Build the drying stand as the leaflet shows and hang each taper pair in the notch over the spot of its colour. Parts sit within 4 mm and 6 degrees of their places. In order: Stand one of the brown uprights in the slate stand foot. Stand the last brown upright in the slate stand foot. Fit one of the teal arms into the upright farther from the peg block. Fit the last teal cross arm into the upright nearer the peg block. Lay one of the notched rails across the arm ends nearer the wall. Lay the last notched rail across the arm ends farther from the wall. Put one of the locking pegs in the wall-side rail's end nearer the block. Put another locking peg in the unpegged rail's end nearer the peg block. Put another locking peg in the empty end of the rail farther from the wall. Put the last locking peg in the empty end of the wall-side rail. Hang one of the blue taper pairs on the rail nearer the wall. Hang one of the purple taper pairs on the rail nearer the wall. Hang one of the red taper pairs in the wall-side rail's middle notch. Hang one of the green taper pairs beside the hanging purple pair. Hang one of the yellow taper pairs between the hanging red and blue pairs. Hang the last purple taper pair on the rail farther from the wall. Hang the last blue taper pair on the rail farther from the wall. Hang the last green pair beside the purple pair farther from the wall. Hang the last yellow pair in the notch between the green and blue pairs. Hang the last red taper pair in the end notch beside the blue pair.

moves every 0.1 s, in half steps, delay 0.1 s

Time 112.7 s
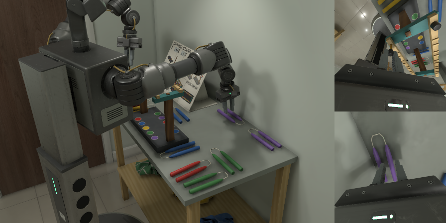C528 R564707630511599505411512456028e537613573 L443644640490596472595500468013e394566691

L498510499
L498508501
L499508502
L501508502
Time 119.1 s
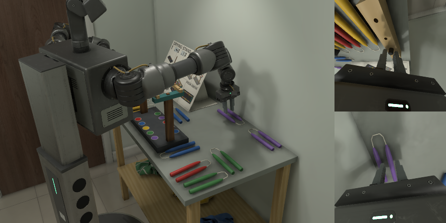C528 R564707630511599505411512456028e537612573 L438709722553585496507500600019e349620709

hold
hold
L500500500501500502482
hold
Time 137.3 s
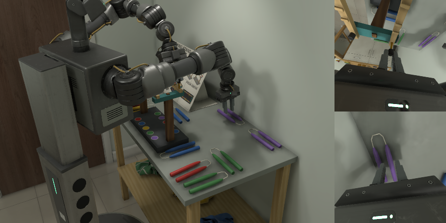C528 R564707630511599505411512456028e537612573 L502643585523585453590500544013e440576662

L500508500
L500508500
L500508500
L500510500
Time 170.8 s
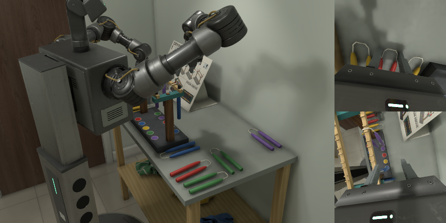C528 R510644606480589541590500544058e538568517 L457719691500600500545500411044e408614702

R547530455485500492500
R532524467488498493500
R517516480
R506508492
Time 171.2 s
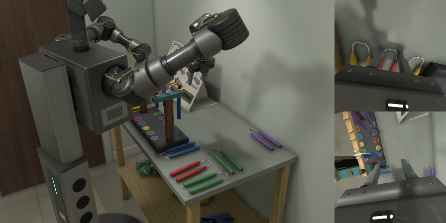C528 R521650595485594530590500545058e539569513 L457719691500600500545500411043e408614702

hold
hold
hold
L500490500
L498478499
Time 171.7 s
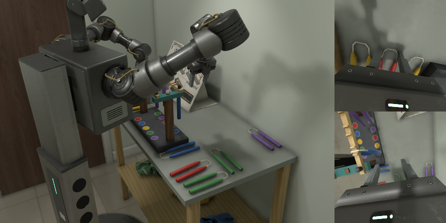C528 R522651594486595529589500545058e539570513 L457719691500600500545500411043e408614702

L493458496
L488440493
L480430489
L472426483
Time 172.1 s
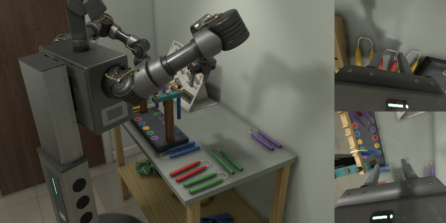C528 R522651594486595529589500545058e539570513 L455711691500600500545500411043e405608703

L465428481
L458436479
L458448479e465458500
L463460482501500502490
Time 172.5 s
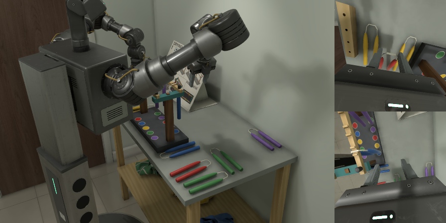C528 R522651594486595529589500545058e539570513 L448696687501600500545500411043e397598704

L475474487501500502490
L485484492498500501490
L493494496498500501500
R500500500 L498498499
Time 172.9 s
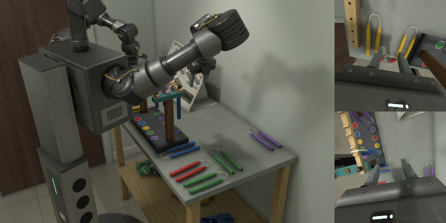C528 R522651594486595529589500545058e539570513 L442689684500600500545500411042e392593704

hold
hold
R503502495 L500494500
R507508489498500499500 L500486500
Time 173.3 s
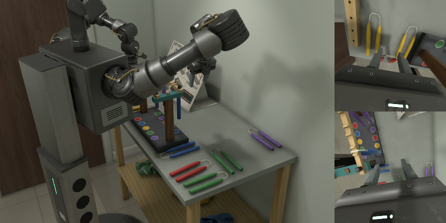C528 R522651594486595529589500545058e539570513 L442689684500600500545500411042e391593704

R520520475e512526486 L500470500
R532536459495500497500e517538474 L504454501503500495500
R541566435488500495500e523554472 L516428499508502485500
R547592419483500491500e528566475 L527404500513504475500
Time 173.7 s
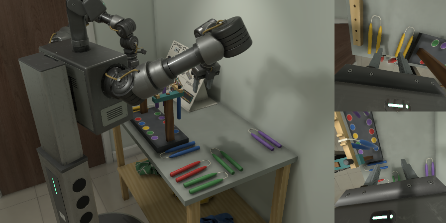C528 R527657587487596526589500545058e541574509 L443681684503600502545500411042e389589704

R541610415478500488500e530574487 L540396503516510464500
R532618417475500487500 L551400502518520457500
R523624430477500486500 L558404499518526455500
R519622444480500487500e523576522 L564404498515530454500
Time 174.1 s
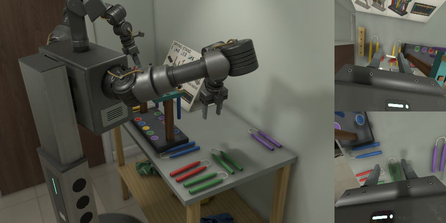C528 R535682569495599509589500545058e547589506 L452659684532594512534500406042e378579702

R512604465485500492500 L566404491510534457500
R507582481491500497500 L568400484508540462500e460500499
R502556493e508542514 L565396474503546474500e482490495
R499536498499500498500e505538503 L561394465500550487500e507478489
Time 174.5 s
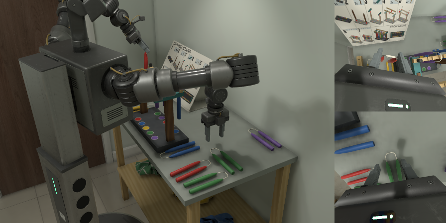C528 R537703562500600499589501545058e551603511 L467637681561579505508500400042e369578701

R499522498e504526499 L560394455498554494500e528468483
R501514498 L555398446499556498500
R500506500 L548404436500558500500
L540408423500558500500
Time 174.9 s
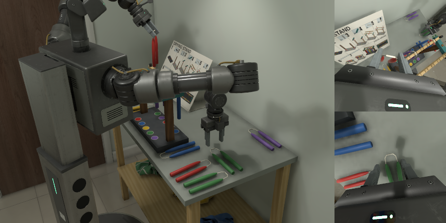C528 R537708562500600499589500545058e552609511 L479615670560577479467500406042e374571698

L531418409499558498500
L523428397499556498500
L518448384500554500500
L513466375500550500500
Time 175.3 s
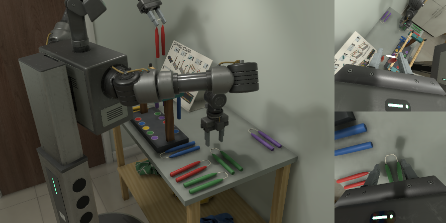C528 R537708562500600499589500545058e552609512 L485598650546577456430500428042e387562690

L508494372500544500500
R500500500 L504518380498536501500
L502534408498524501500e543510489
L501542441498510501500
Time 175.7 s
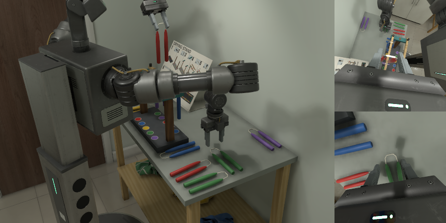C528 R537708562500600500589500545058e552609512 L486598623530577444412500453042e401559682

L500540471
L497530490499500498500
L498518501
L498512501500500500500
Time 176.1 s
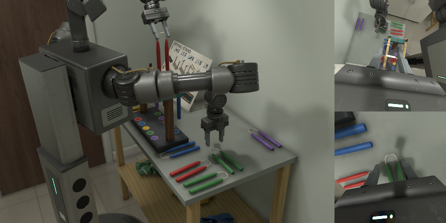C528 R537708562500600499589500545058e552609511 L486605617529577443410500456042e405562683

L500506500
hold
hold
hold
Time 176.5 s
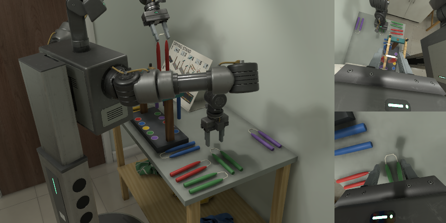C528 R537708562500600499589500545058e552609511 L486607617528577443410500456042e406563683

hold
L500504500
L500510500498500499500
L500526500
L500542500
L500556500
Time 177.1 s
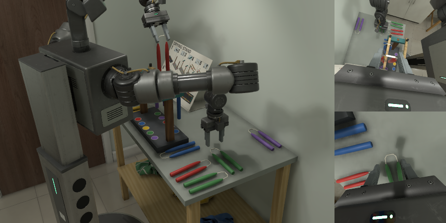C528 R537708562500600499589500545058e552609511 L486609617529576442410500456042e406565685

L500564500
L500580500
L500592500
L498600501e518550520
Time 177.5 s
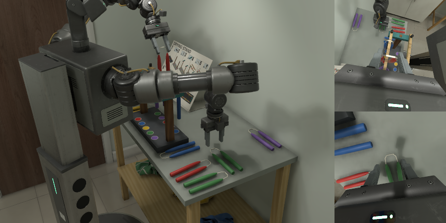C528 R537708562500600499589500545058e552609511 L487624617529576442410500456042e409572689

L498598501e518550518
L498594501e519552515
L500586500e518550511
L500564500e513538509
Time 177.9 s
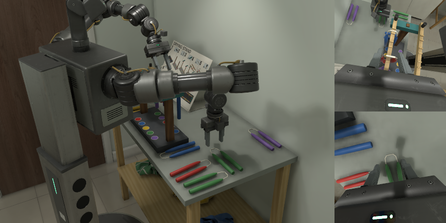C528 R537708562500600499589500545058e552609511 L486645617529576442410500456042e413584692

L498538501500500500500e506524507
L498520501e503512503
L498510501e501506502
L500504500e502502499
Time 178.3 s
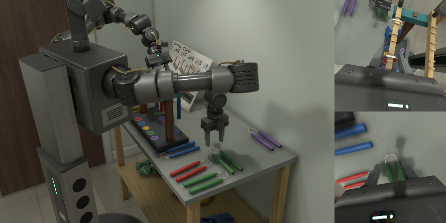C528 R537708562500600499589500545058e552609511 L486656617529576442410500456042e415590694

hold
hold
hold
hold
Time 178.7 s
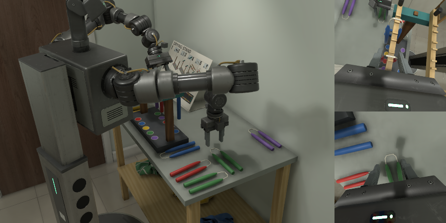C528 R537708562500600499589500545058e552609511 L487656617529576442410500456042e415591694

L499498498500500500516
hold
hold
hold
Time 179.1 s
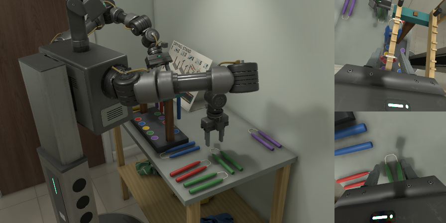C528 R537708562500600499589500545058e552609511 L487656617529576442410500456057e415590694

hold
hold
hold
hold
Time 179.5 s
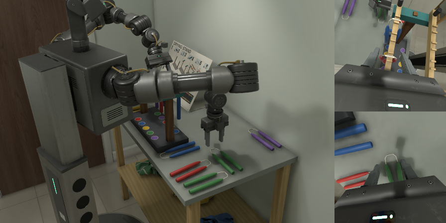C528 R537708562500600499589500545058e552609511 L487656617529576442410500456058e415590694

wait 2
R500506500 L497496505
R500516500 L496490507
R501528502 L492480515
R502538501 L488472522
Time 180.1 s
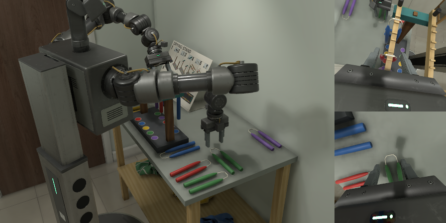C528 R537709562500600499589500545058e552610512 L486655618529576442410500456058e415590694

R502538499 L484464532500498500500
R500534500 L479456542502494501500
R498524501502502499500 L469452564507484504500
R498514501502502499484 L459454585511472507500
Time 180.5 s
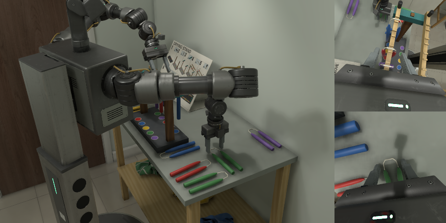C528 R538717562500600499589500545058e552616514 L483647625530577443411500454058e407585696

L451466600514460511500e413456509
L445484604517454514500e418460504
R500500500 L450498596515456514500e434472501
R500500500500500500497 L456508582513458515500e452482500
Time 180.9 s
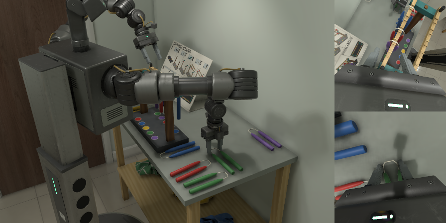C528 R537719562501600500590500544044e552617513 L473640645538584460427500431058e389577699

L467512564510466514500e470488498
L475512549508474512500e480490497
L483510534505482509500
L491506519504488505500
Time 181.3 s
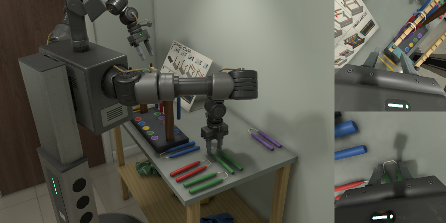C528 R537719562501600500590500544043e553617514 L465642660537590476447500415058e381574699

L497504509
hold
hold
R501492498
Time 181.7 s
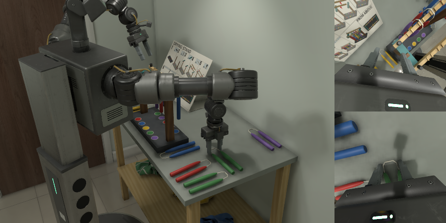C528 R537719562501600500590500544043e553617514 L464643663537591480452500412058e380574699

R501478496
R502458493
R507442488
R510432478e493454462
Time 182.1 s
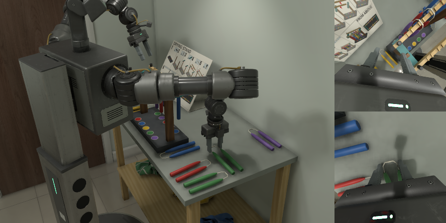C528 R538714562501600500590499544043e552614511 L464643663536591480452500412058e380574699

R515426473
R519428465
R519436459
R520448461
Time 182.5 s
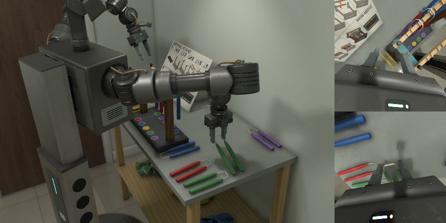C528 R541699556501600500590499544043e550605501 L464643663537591480452500412058e380574699

R519460465498500501490
R513474475498500501490
R508484485500500500490
R504494493 L498500501
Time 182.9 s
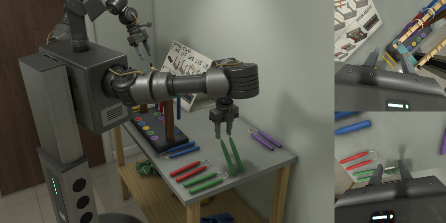C528 R544690548500600500590500544042e547603491 L464643663537591480452500412058e380574699

hold
hold
hold
R500494500 L497500505
R500484500 L493504512500498500500
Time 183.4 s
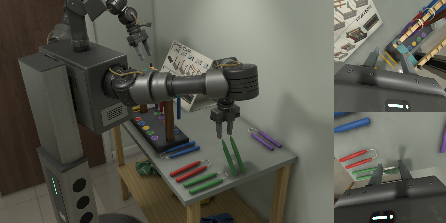C528 R545689547500600500590500544042e546603490 L464643663537591480452500412058e380574699

R499470502 L484510530501494502500
R497452505503500503500e489466493 L474520547502488506500
R491424519512500507500e482458474 L469542570503478510500
R483400534524500512500e476468461 L464562590506466515500
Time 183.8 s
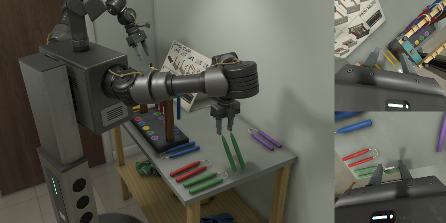C528 R545683548499600501590500544042e545599488 L461645669536592482456499410058e377575700

R477388549532500517500e477480459 L465576592508456519500
R472386561537498520500e481488466 L473584583506452521500
R469390570540498521500e486492473 L479590575502450522500
R466392575540500521500e489496478 L481596570501448525500
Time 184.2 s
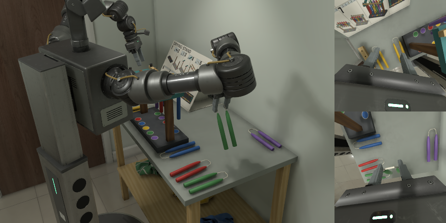C528 R540659558488596524590500544042e540594480 L454661688527596495485499401058e377582703

R459390579539500520500 L482600564501448525500
R456392582537500518500 L484602557498450521500
R450392586527500515500 L487608546497456518500
R443394590518500511500 L488608537496462516500e547558505
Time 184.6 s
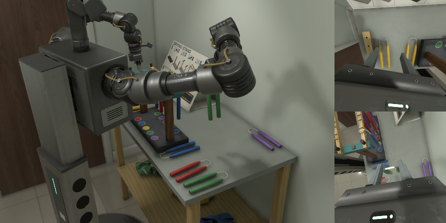C528 R532636574475583550590500544042e538592479 L451683702510600501524499403058e387592705

R434400595510500505500 L492592523497474511500e538548501
R431406596 L497570511498486507500e526546503
R422412596 L499548502499494502500e513532502
R418422596 L500530500e508518500
